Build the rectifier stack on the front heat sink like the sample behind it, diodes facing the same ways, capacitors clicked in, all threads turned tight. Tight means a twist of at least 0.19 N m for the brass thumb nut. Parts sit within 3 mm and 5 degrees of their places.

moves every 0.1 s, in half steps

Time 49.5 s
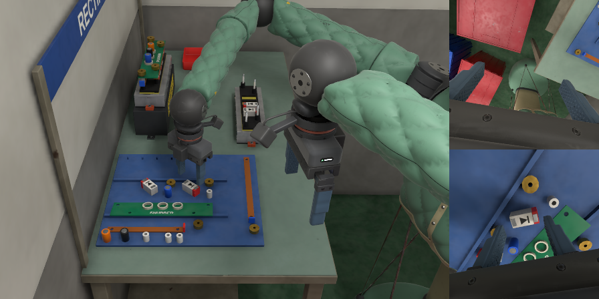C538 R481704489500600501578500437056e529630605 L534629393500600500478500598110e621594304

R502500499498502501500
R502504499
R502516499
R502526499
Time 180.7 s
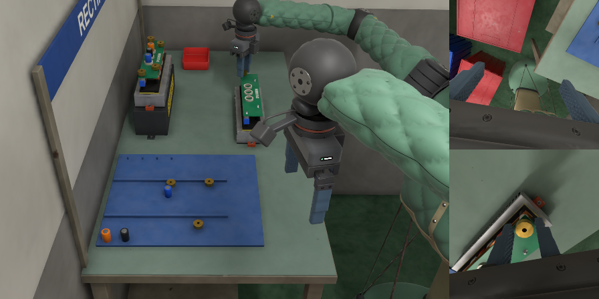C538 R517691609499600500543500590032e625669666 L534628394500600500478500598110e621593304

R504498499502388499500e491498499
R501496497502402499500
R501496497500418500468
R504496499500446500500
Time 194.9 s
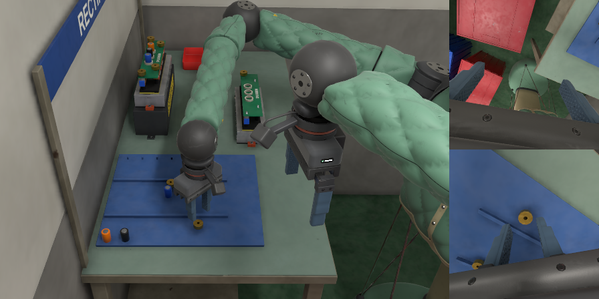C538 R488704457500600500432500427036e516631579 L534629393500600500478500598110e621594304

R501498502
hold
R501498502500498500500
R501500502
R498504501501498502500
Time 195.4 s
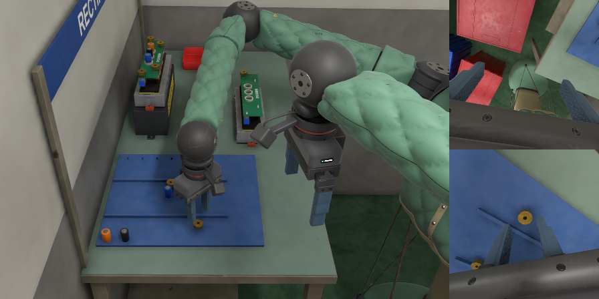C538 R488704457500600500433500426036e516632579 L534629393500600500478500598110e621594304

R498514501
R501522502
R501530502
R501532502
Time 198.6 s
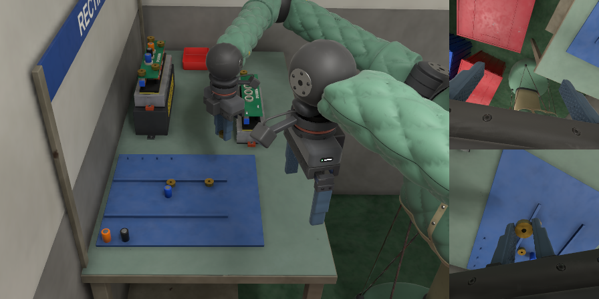C538 R502684512500600500569500427024e546636627 L534629393500600500478500598110e621594304

R532498606500418500500e575530574
R532498608500416500500e580530570
R532496606500416500500e583532567
R531498608502414499500e586534563
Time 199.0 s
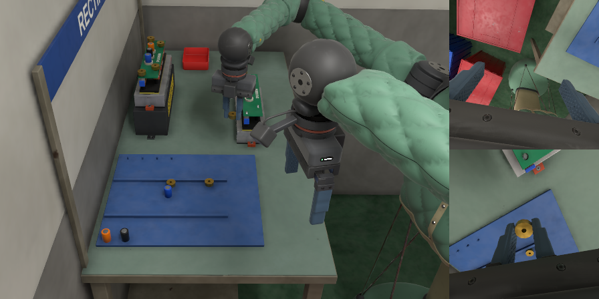C538 R509684535500600499598500480024e565643644 L534629394500600500478500598110e621594304

R532498608502416499500e588532556
R532496606502416499500
R532494608500416500500
R532496608500416500500
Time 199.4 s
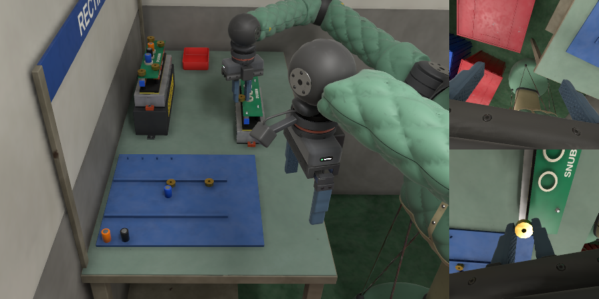C538 R515684558500600499591500541024e587651657 L534629394500600500478500598110e621594304

R531498604502418499500
R529496604502416499500
R529496604500416500500
R530496608500414500500
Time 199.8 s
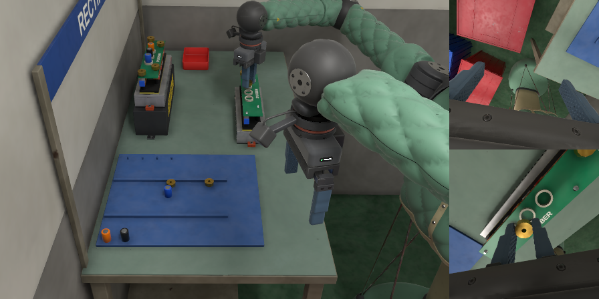C538 R521684581500600499551501586024e609658664 L534629393500600500478500598110e621594304

R530498602502420499500e580530514
R527502588502426499500e566530511
R521508567500440500500
R514514544500458500500
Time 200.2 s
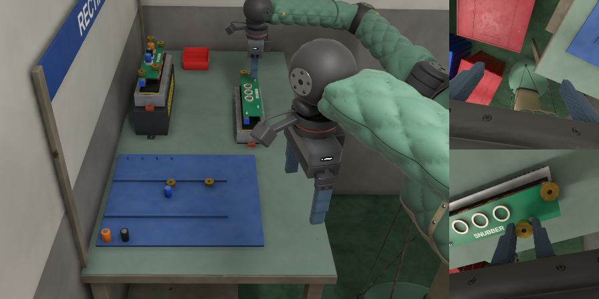C538 R526686599501600499504501600024e625664667 L534629394500600500478500598110e621594304

R509514522502478499500
R504508505502490499500
hold
hold
hold
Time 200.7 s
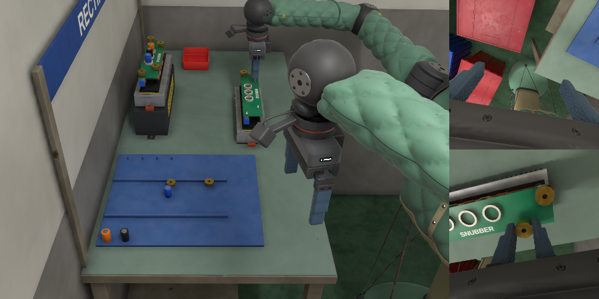C538 R527688600501600500497500600024e628665667 L534629393500600500478500598110e621594304

hold
hold
R502494495
hold
hold
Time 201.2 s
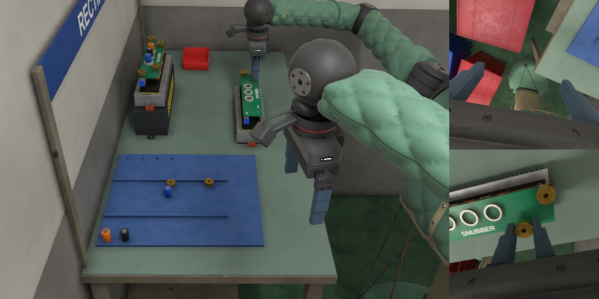C538 R527688600501600500497500600024e628665667 L534629393500600500478500598110e621594304

hold
R504498499
R504500499501500502500
R504504499
R504508499
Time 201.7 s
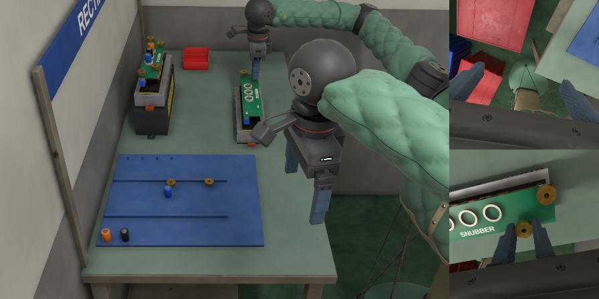C538 R527688600500600500497500600024e628665667 L534629394500600500478500598110e621594304

R502508499
R502508499
R502504499
R504502499
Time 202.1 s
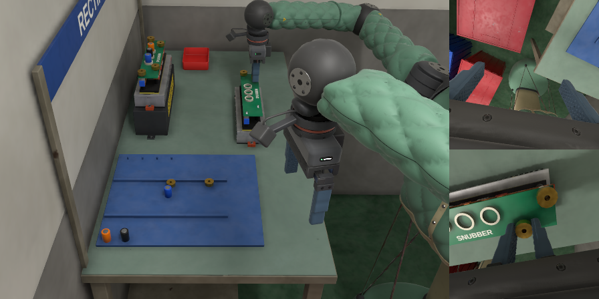C538 R527691600500600500497500600023e629665667 L534629394500600500478500598110e621594304

hold
hold
R503498497498528501500
R503498497498558501500e490502497
R503498497500584500500
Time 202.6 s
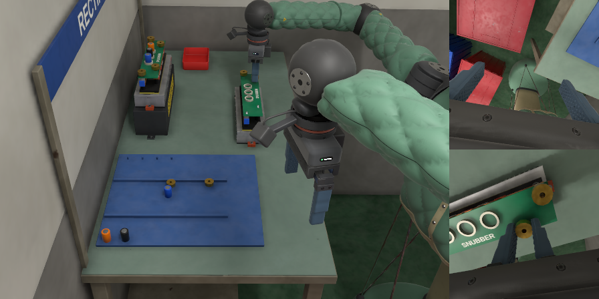C538 R527691600500600500517500599022e629665667 L534629394500600500478500598110e621594304

R503498497500602500500
R503498497498612501500e496498500
R503498497498614501500
R503498497500612500500
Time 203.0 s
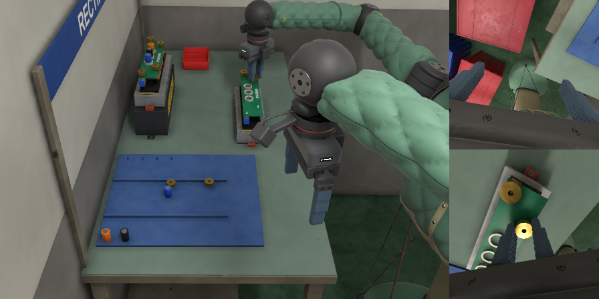C538 R527691600500600500581500559022e629665667 L534629393500600500478500598110e621594304

R503498497500614500500e494498500
R500498496498612501500
R501498497500614500500
R501498497500614500500e494498500
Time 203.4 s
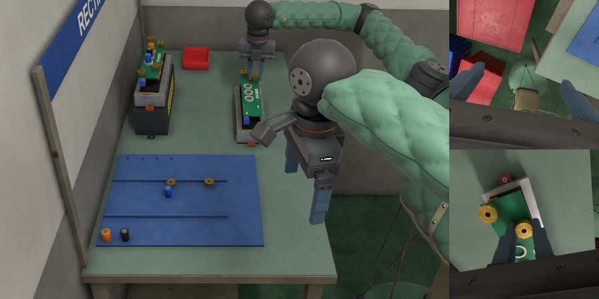C538 R527691600500600500600500491022e629664667 L534629394500600500478500598110e621594304

R501500497501614502500
R501500497501616502500
R501500497498614501500e493500498
R501500497498614501500
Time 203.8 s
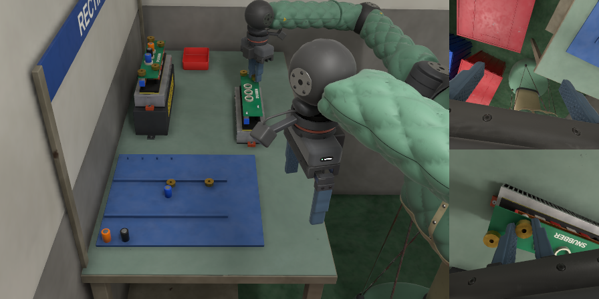C538 R527691600500600500551500414022e630664667 L534629393500600500478500598110e621594304

R499500498501612502500
R499500498500612500500e489498498
R499500498500614500500
R500500500501612502500
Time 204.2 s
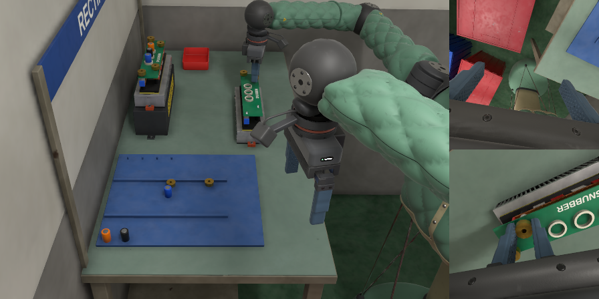C538 R527691600500600500482500402022e629664667 L534628393500600500478500598110e621594304

R502500499501614502500e496498500
R502500499500614500500
R502500499500614500500
R502500499501612502500e493498498
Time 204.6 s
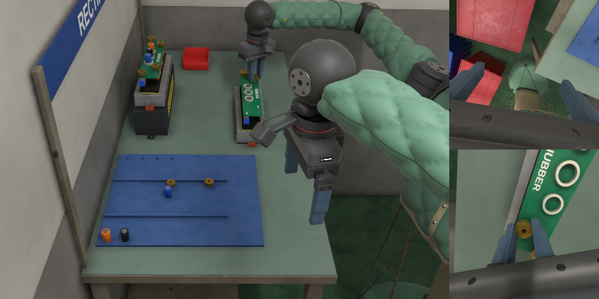C538 R527691600500600500411500455022e630663667 L534629393500600500478500598110e621594304

R502500499501614502500
R502500499500612500500
R502500499500612500500e494500500
R502500499500594500500
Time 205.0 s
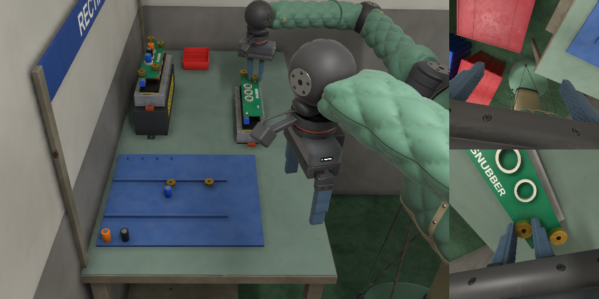C538 R527691600500600500403500526022e630664667 L534629393500600500478500598110e621594304

R504500499500572500500
R504500499500542500500
hold
R504500499500502500500
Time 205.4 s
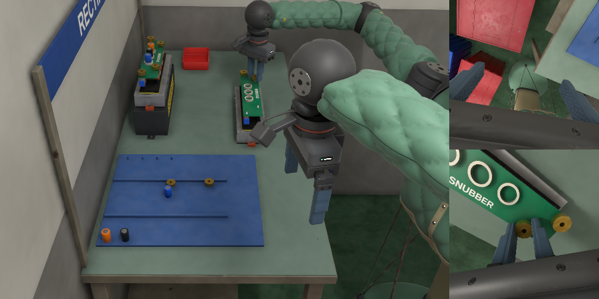C538 R527691600500600500423500564022e630663667 L534629394500600500478500598110e621594304

hold
R504500499500500500510
hold
hold
hold
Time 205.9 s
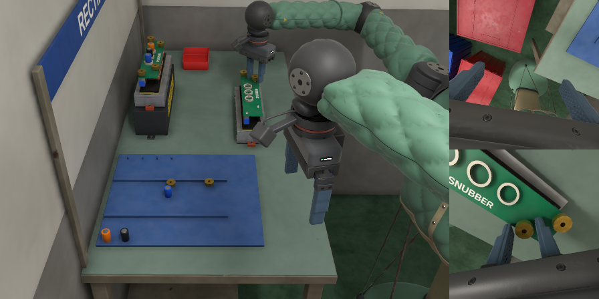C538 R527692600500600500424500564032e630663667 L534629394500600500478500598110e621594304

R502496499500496500500
R502494499500474500500
R501494497500446500500
R501496497500418500500e489504498
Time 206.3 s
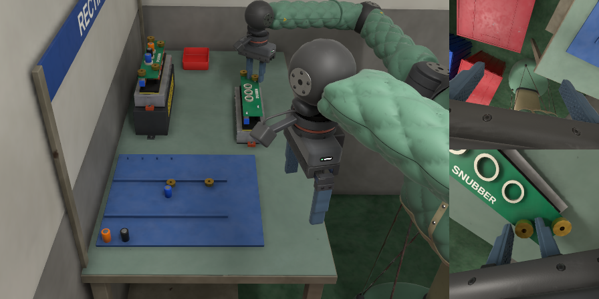C538 R527691600500600500412500548032e630663667 L534629393500600500478500598110e621594304

R502496499500398500500
R502496499501388502500
R504498499501390502500e493500498
R503496497500388500500
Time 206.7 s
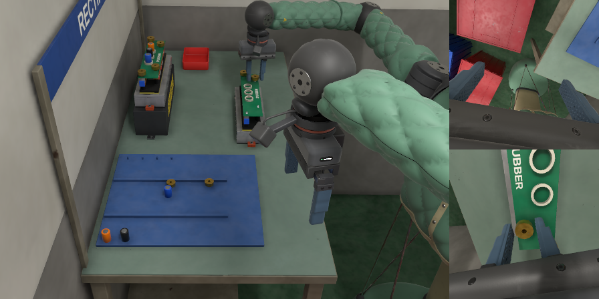C538 R527691600500600500401500483032e630664667 L534629394500600500478500598110e621594304

R501494497500388500500
R501494497500386500500e489500498
R502496499501388502500
R502496499501388502500
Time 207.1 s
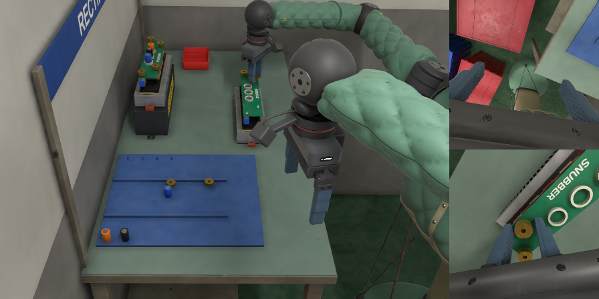C538 R527691600500600500454500411032e630664667 L534628393500600500478500598110e621594304

R504496499500388500500e491500499
R504496499500390500500
R502496499500390500500
R502496499501388502500e490500497
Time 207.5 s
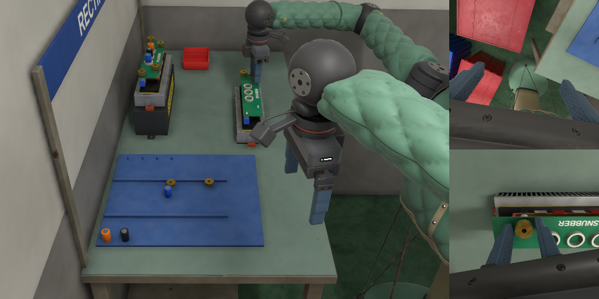C538 R527691600500600500524500403032e630664667 L534629393500600500478500598110e621594304

R501496497501390502500
R504496499500390500500
R504496499502390499500e489498498
R502498499502388499500
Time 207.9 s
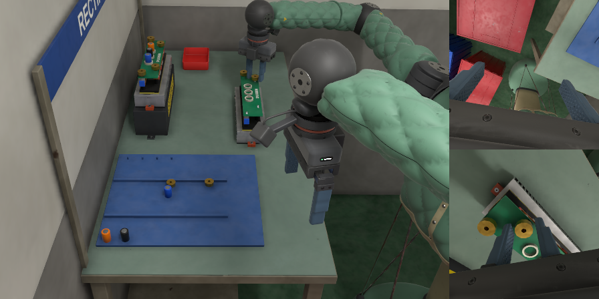C538 R527691600500600500592500460032e630665667 L534629393500600500478500598110e621594304

R501496497500388500500
R502498499500388500500e494504500
R502496499501390502500
R502496499500390500500
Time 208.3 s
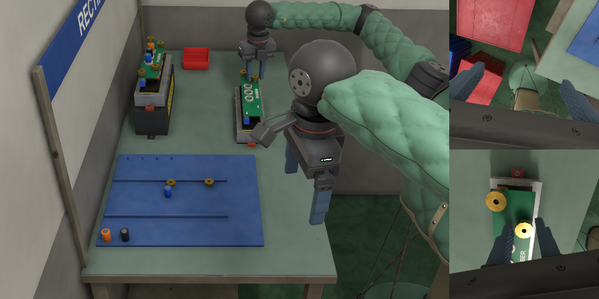C538 R527691600499600500591501541032e630665667 L534629393500600500478500598110e621594304

R503496497500390500500
R503496497500390500500e491502499
R502496499500388500500
R502496499500388500500
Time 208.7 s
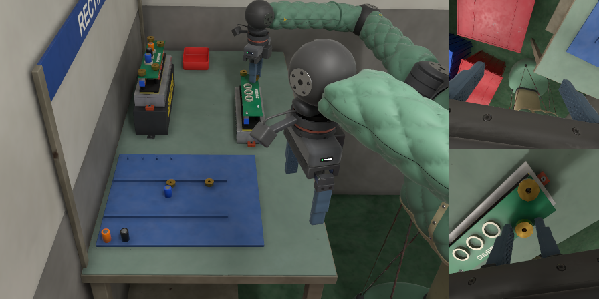C538 R527691600500600500534501594032e630665667 L534629393500600500478500598110e621594304

R502498499502402499500
R502496499503422501468e491502499
R501496497501452502500
hold
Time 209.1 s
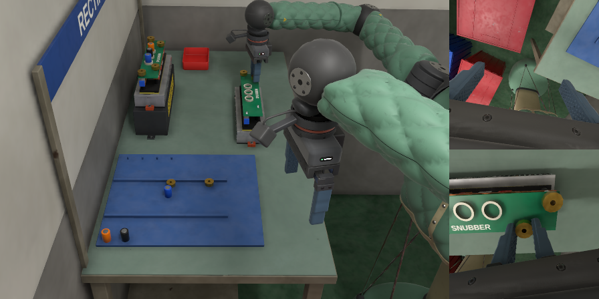C538 R527691600499600500477500597023e629665667 L534628394500600500478500598110e621594304

R504498499500498500500
R504498499500502500500
R504498499500522500500
R504498499500550500500
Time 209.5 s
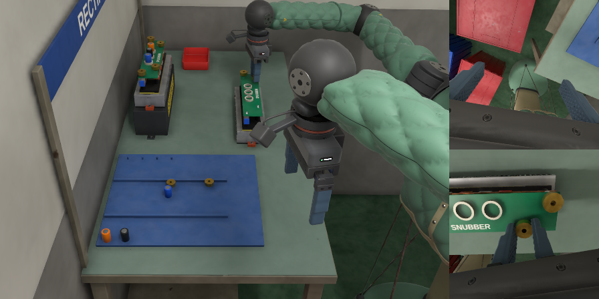C538 R527691600499600500478500598022e630665667 L534629393500600500478500598110e621594304

R504498499500578500500
R504498499500598500500e491500499
R503498497500610500500
R503498497498614501500
